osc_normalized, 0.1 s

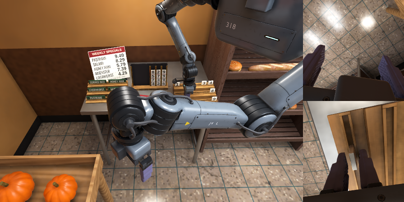R -63 -320 44, 0 0 -100, -61 -79 0, 22. L 568 -3 392, 0 0 -100, 0 -100 0, 94. Base. Camera 696 232 857, -47 -57 -68, -76 65 -2

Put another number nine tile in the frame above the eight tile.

[0.000, 0.000, 0.000, 0.000, 0.000, 0.000, 1.00, 0.000, 0.000, 0.000, 0.000, 0.000, 0.000, -1.00, 0.000, 0.000, 0.000]
